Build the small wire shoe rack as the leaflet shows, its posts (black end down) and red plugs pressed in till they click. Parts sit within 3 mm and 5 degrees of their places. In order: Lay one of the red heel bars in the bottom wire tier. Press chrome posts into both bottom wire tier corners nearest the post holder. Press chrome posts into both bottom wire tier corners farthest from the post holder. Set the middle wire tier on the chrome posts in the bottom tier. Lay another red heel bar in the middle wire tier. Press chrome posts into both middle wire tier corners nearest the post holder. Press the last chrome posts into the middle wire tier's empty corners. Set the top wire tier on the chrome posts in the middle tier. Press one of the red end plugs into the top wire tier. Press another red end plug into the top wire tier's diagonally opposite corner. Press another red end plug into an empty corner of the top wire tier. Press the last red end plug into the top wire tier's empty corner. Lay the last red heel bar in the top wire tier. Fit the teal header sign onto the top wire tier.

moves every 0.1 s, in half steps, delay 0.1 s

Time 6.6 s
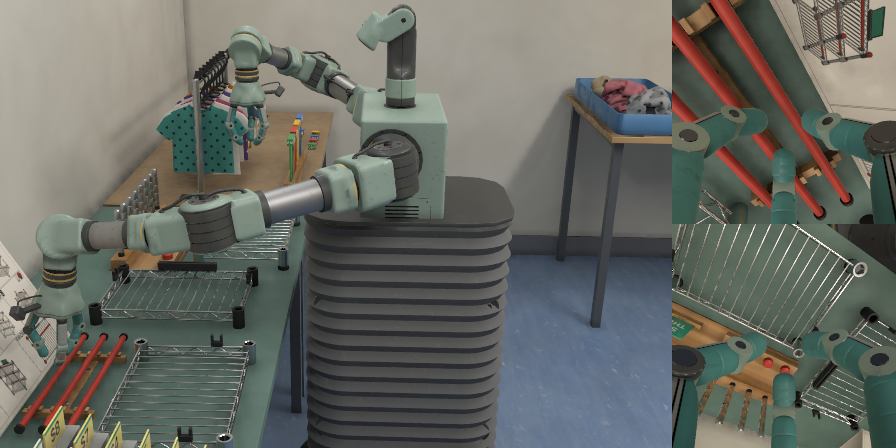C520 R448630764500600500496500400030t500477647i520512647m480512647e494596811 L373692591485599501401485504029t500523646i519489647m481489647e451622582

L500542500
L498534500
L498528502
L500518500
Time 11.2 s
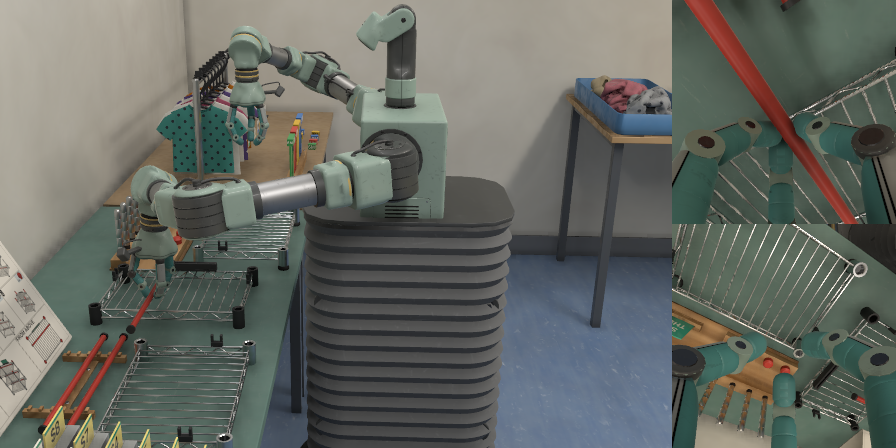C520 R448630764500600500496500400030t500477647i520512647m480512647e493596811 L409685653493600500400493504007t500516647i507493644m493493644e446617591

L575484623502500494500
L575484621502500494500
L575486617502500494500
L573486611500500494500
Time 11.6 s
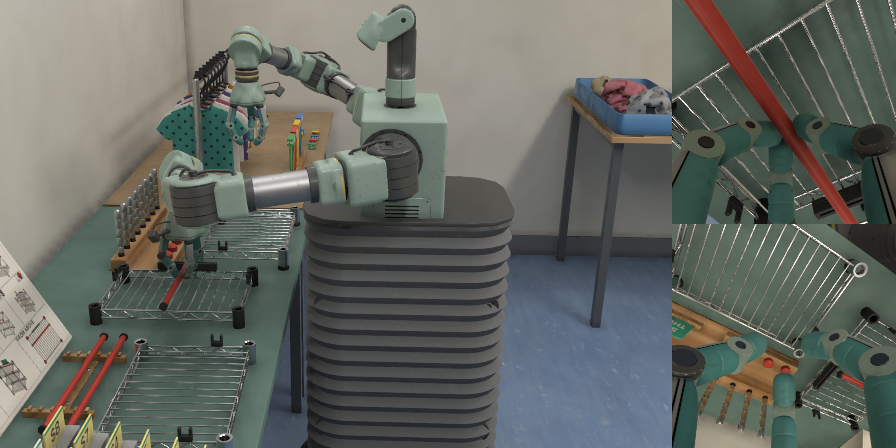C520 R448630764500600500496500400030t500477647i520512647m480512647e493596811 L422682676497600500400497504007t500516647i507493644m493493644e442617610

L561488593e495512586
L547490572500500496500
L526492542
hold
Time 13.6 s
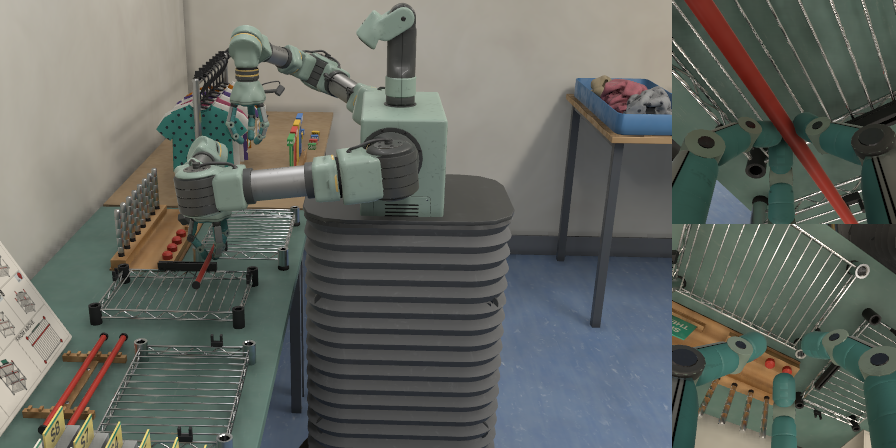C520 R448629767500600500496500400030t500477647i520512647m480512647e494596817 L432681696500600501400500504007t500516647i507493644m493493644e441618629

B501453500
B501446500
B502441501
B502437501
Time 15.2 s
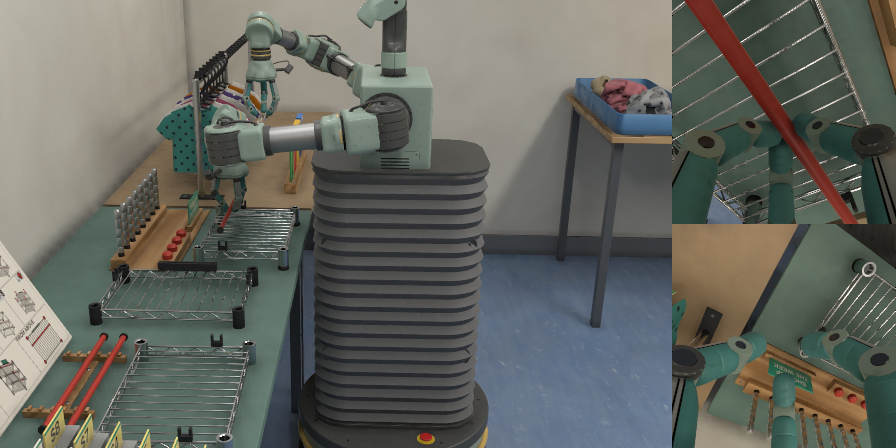C520 R449630848500600500497500400030t500477647i520512647m480512647e493596895 L434681776500600500400500503007t500516647i507493644m493493644e443618706

hold
hold
L502498502
hold
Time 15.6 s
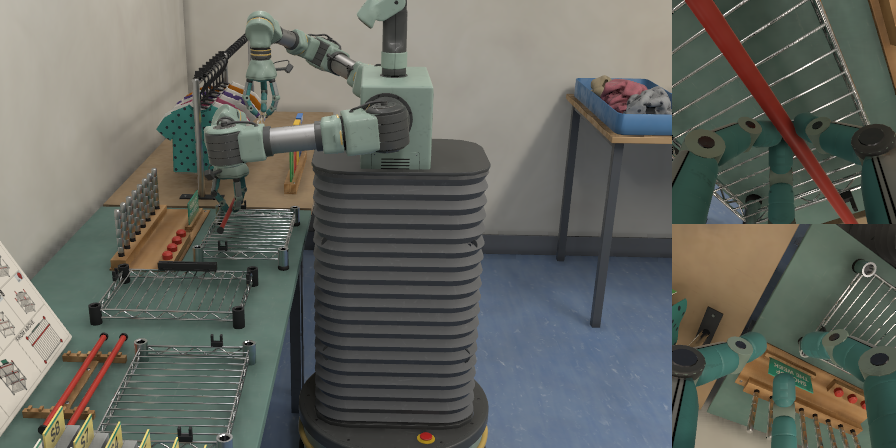C520 R449629847500600500497500400030t500477647i520512647m480512647e494596895 L434681775500600500400500503007t500516647i507493644m493493644e443618706

hold
hold
hold
L506510500494500500500
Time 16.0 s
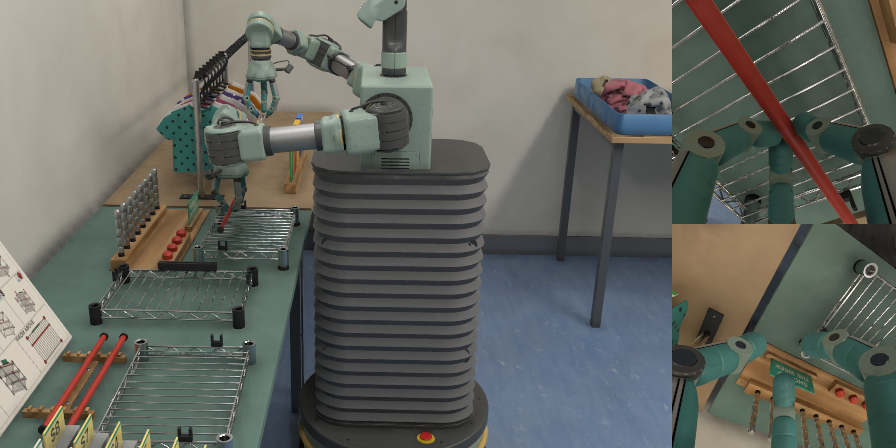C520 R449630848500600500496500400030t500477647i520512647m480512647e494596895 L434681776500600500400500503007t500516647i507493644m493493644e443618706

L510524504490502500500
R502498500 L510536504490502500500
L508536500
L504528492
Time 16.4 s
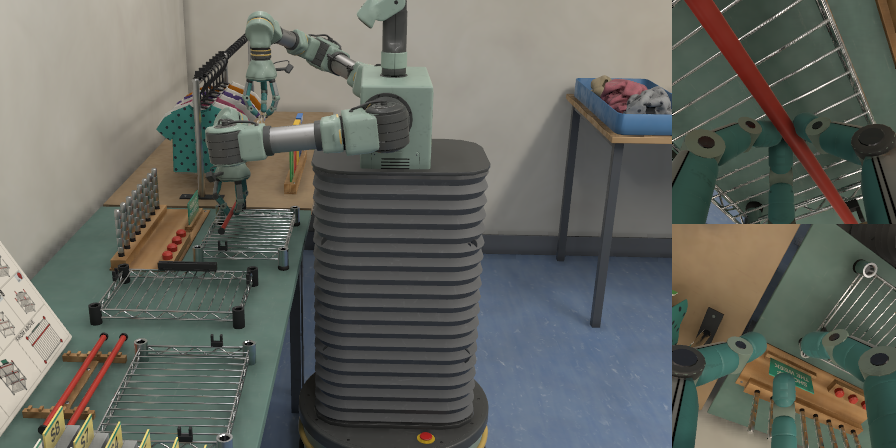C520 R449630848500600500497500400030t500477647i520512647m480512647e494596895 L435685777500600495400500504007t500516647i507493644m493493644e443620710

L502518486
L500510486
L502506490502500500500
L502508492506500500500
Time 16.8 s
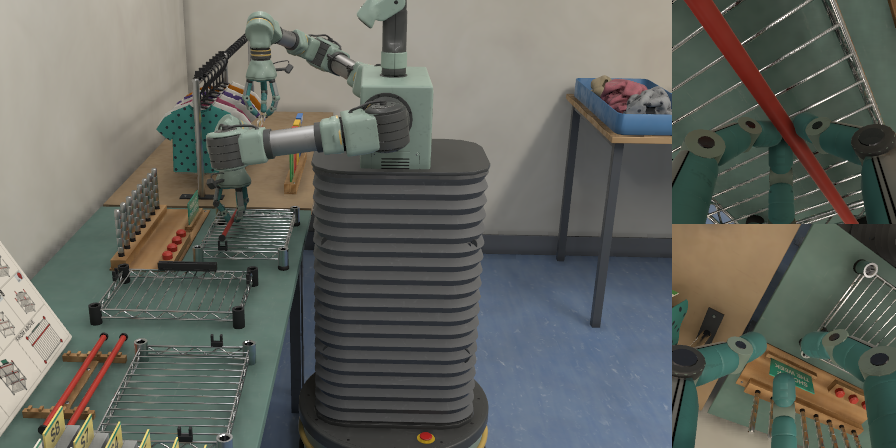C520 R449630848500600500496500400030t500477647i520512647m480512647e494596895 L435688775500600495400500504007t500516647i506493644m493493644e443622709

L502512494508500500500
L502512496508500500500
L502508496506500500500
L502502498
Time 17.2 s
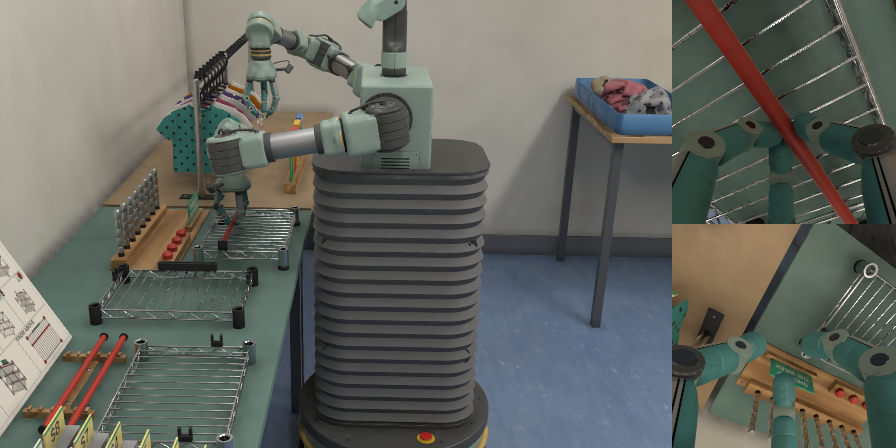C520 R449630848500600500496500400030t500477647i520512647m480512647e494596895 L435690775500600499400500505007t500516647i506493644m494493643e444624706

L502500498
hold
hold
Lt500491496i495505497m505505497
L502496498t500497499i498502499m502502499
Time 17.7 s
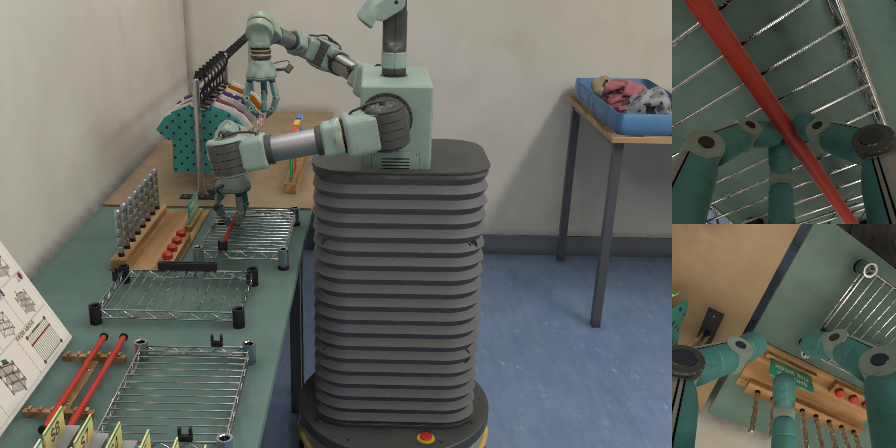C520 R449630848500600500497500400030t500477647i520512647m480512647e494596895 L435691775500600500400500505007t500516647i506493644m494493643e444625706

Lt500501500i501500500m499500500
L502494498t500502500i502499500m498499500
Lt500503500i503499500m497499500
Lt500504499i504498500m496498500
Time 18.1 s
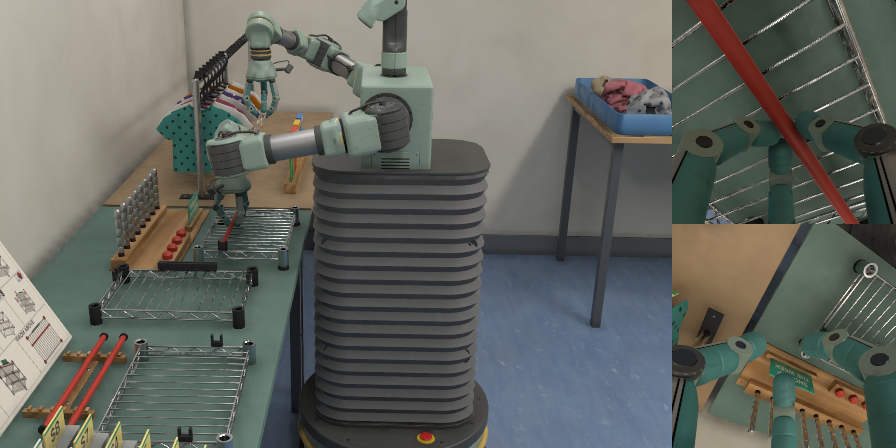C520 R449630848500600500497500400030t500477647i520512647m480512647e494596895 L435691775500600500400500505012t500519647i508492644m492492644e444625706

Lt500505499i509497501m492497501
Lt500503500i509497502m491497502
Li507498502
Li504499502m495499502
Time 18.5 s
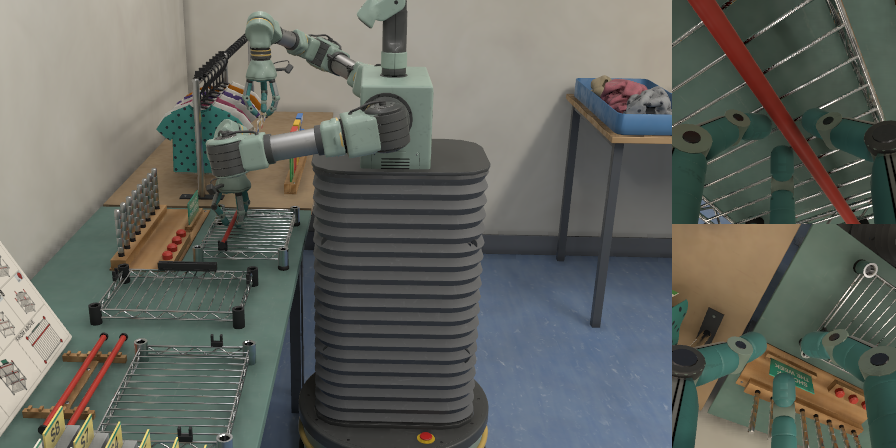C520 R449630848500600500497500400030t500477647i520512647m480512647e494596895 L435691775500600500400500505026t500524647i517489645m483489645e444625706

Li503499501
hold
R492500490500494500500 L502486498
R476506478502486502500 L502468498
R454514460504474504500 L502444498
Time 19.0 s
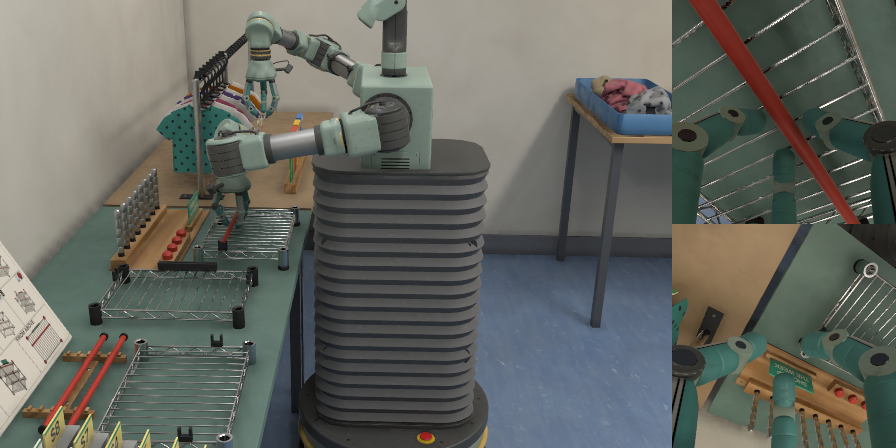C520 R447630847500600500499500400030t500477647i520512647m480512647e493596894 L435689775500600500400500505030t500524647i520488646m481489646e444624706

R436522446506462504500 L500424498500498502500
R422526436506454506500 L494410494500498504500
R416530432506450506500 L486402488500500506500
R414532432506450506500 L464416474502500508500
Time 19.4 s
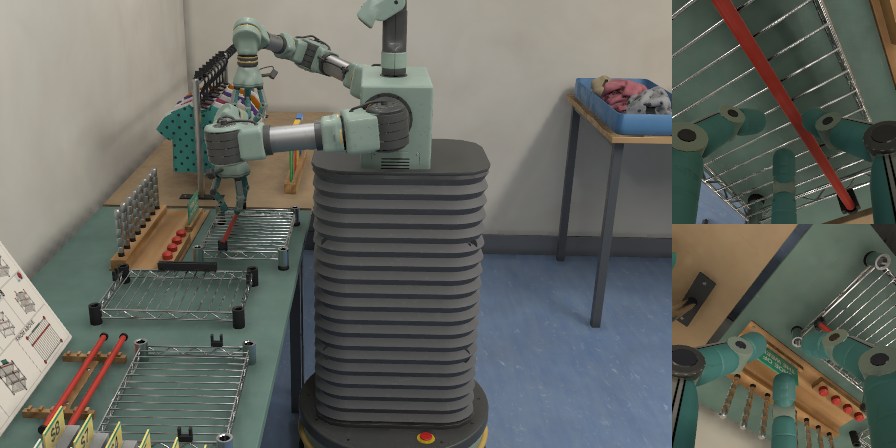C520 R435635838497600503522503403030t500477647i520512647m480512647e482596887 L434676775498600500400498504030t500524647i520488647m481489646e443615705

R412530432506450506500 L438440460502500508500
R412530432506450508500 L418464448500500508500
R412530430506450508500 L408476444500500508500
R414532430506450508500 L404480442500500510500
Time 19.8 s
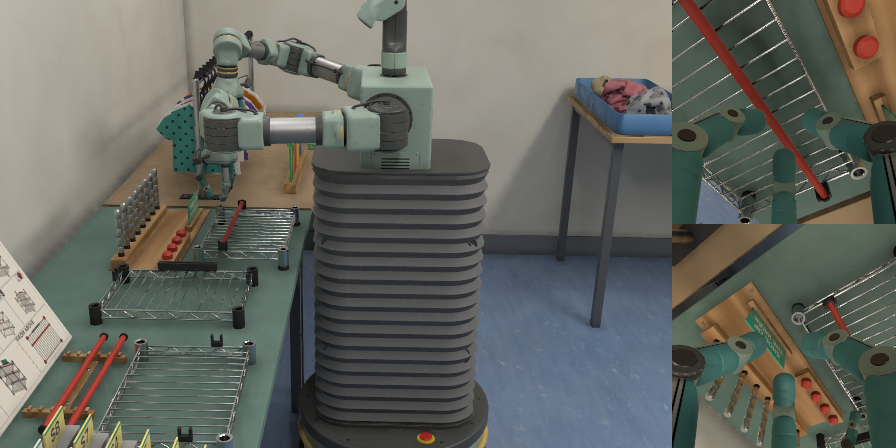C520 R421640827493600505548507413030t500477647i520512647m480512647e470596876 L422668768494600500400494504030t500524647i520488647m481489646e443608699

R414530432506450506500 L404480442500500510500
R414530432506450506500 L404482442500500510500
R412530432506450508500 L406482442500500510500
R412530432506450508500 L406482440500500510500
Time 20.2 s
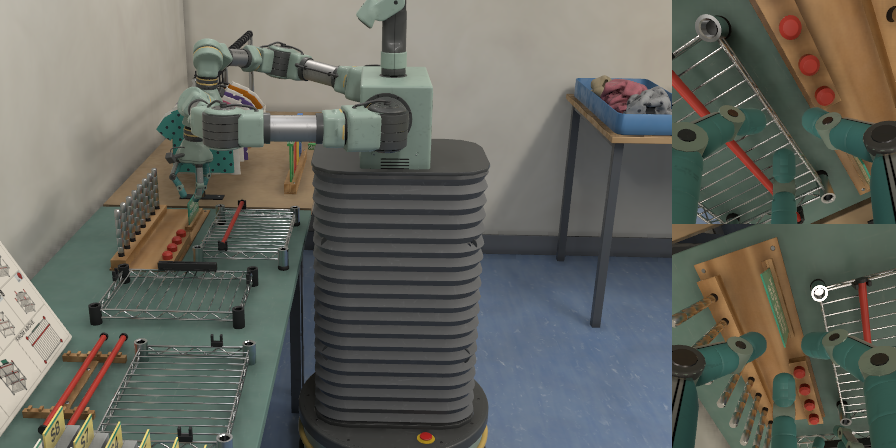C520 R406646816489599505571512430030t500477647i520512647m480512647e461598863 L406666759489599501401489504030t500524647i520488647m481489646e443605695

R414530432506450508500 L406482440500500510500
R414528432506450508500 L404482442500500510500
R414530432506450508500 L404480442502500508500
R414530432506450506500 L404480444502500508500
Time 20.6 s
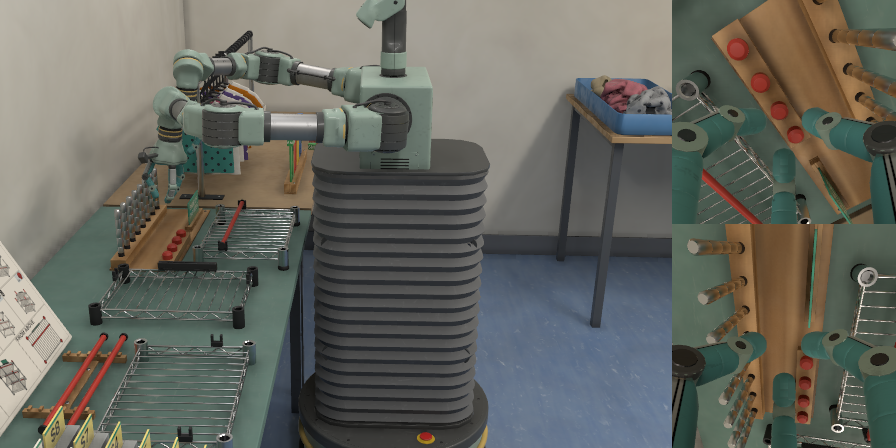C520 R391651805484599505587516453030t500477647i520512647m480512647e453599849 L390663749484599501401484504030t500524647i520488647m481489646e443603694

R414530432506450506500 L406480442500500510500
R414530434504450506500 L412482446500500510500
R416528436504452508500 L418484450500500510500
R430524446504458508500 L432486458
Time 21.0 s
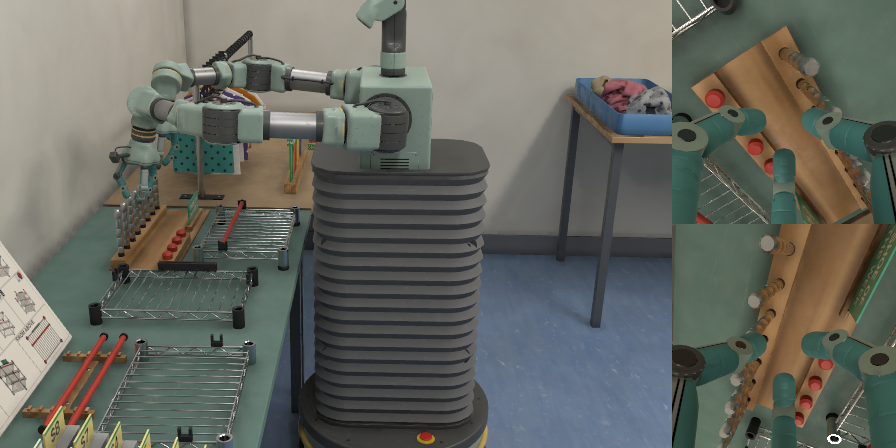C520 R376656794481598502596520480030t500477647i520512647m480512647e448602831 L374661740480598501402480504030t500524647i520488647m481489646e443603697

R446518456504466506500 L448488468500498506500
R468510472504478504500 L470492480
R486504486
hold
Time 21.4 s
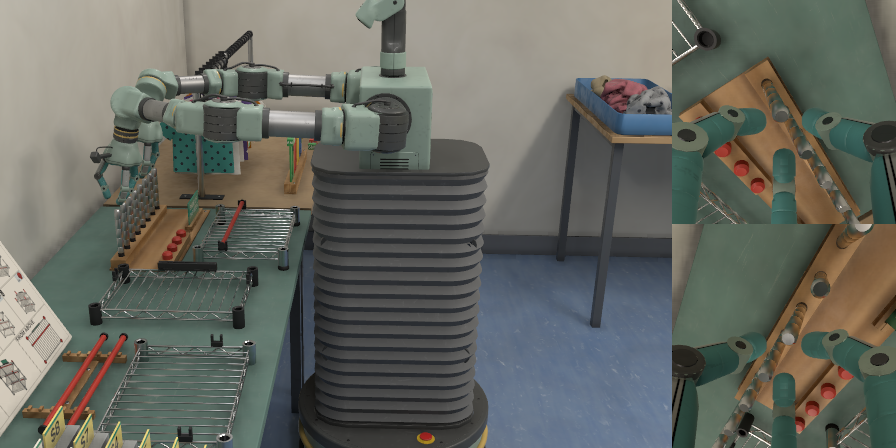C520 R368659788478598501597522495030t500477647i520512647m480512647e446604817 L366659736478597501403478503030t500524647i520488647m481489646e443603702

hold
hold
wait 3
R508496502 L506496500
hold
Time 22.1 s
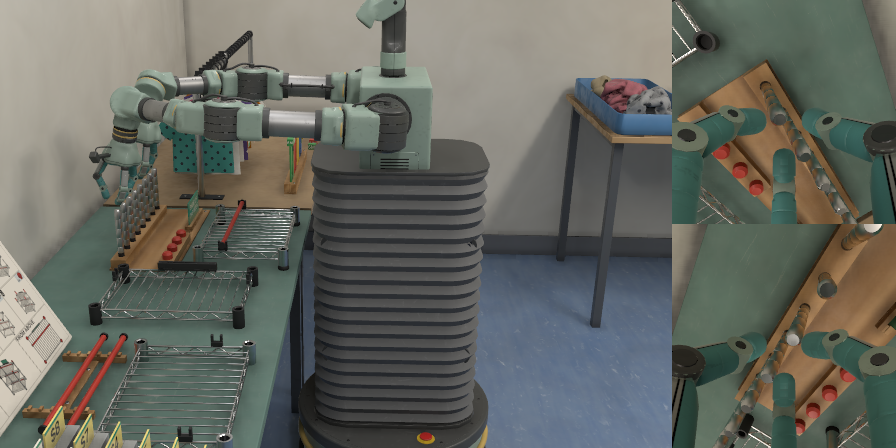C520 R368659788478597501597522496030t500477647i520512647m480512647e446604816 L366659736477597501403477503030t500524647i520488647m481489646e443603702

R508496504
R508496502
hold
hold
